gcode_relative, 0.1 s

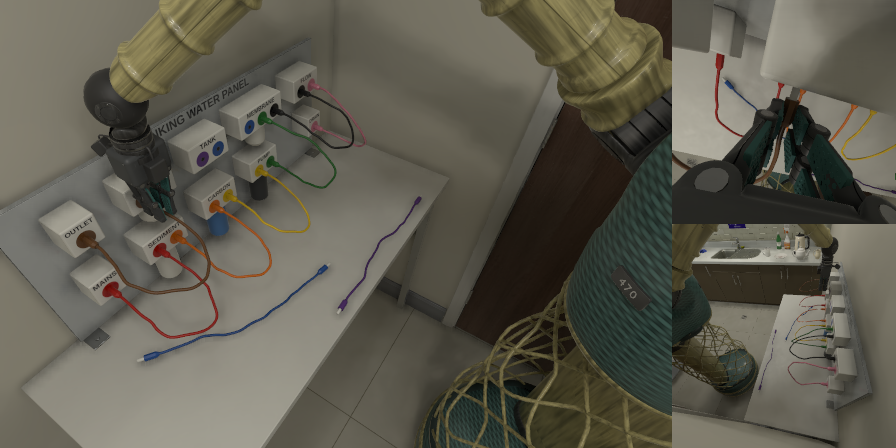R 881 -387 309, 1 -3 -100, -70 -71 1, 13. Base. Camera 683 231 867, -17 -67 -72, -98 20 4

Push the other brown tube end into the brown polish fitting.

G91 G1 X1.4 Y-1.6 Z0.1 A0.0 B0.0 C0.0 S0.3
